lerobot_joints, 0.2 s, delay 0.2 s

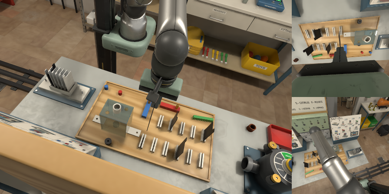R joints 49 37 -29 70 17 76 14, 291 -550 262, 1 -1 -100, -100 0 -1, 1. Torso joints 576. Base. Camera 296 -895 757, -7 59 -81, 95 28 13
{"j1.pos": 48.8, "j2.pos": 36.6, "j3.pos": -28.5, "j4.pos": 70.5, "j5.pos": 17.3, "j6.pos": 76.5, "j7.pos": 13.5, "grip.pos": 1, "t1.pos": 575.7, "forward.pos": 0.0, "left.pos": 0.0, "turn_left.pos": 0.0}

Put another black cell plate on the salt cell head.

{"j1.pos": 52.0, "j2.pos": 27.2, "j3.pos": -30.8, "j4.pos": 80.3, "j5.pos": 14.2, "j6.pos": 75.9, "j7.pos": 6.4, "grip.pos": 0, "t1.pos": 575.7, "forward.pos": 0.0, "left.pos": 0.0, "turn_left.pos": 0.0}
